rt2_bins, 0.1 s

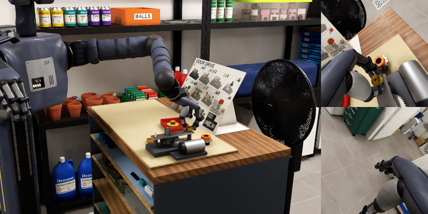R 454 -354 306, 0 0 -100, 100 0 0, 96, tips 15 -12 123, 21 106 124, 4 106 125, -13 107 122, -28 104 102. L 587 306 94, 0 0 -100, -45 -89 0, 19, tips 16 -28 124, 23 -62 125, 7 -63 125, -9 -40 60, -21 -40 54. Base. Camera 1283 -883 590, -55 78 -29, 82 58 0

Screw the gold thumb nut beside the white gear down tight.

0 128 128 128 128 128 128 0 128 128 128 128 128 128 128 128 128 128 128 128 128 128 128 128 128 128 128 128 87 243 127 126 127 129 129 128 128 129 128 128 128 128 128 127 127 128 128 128
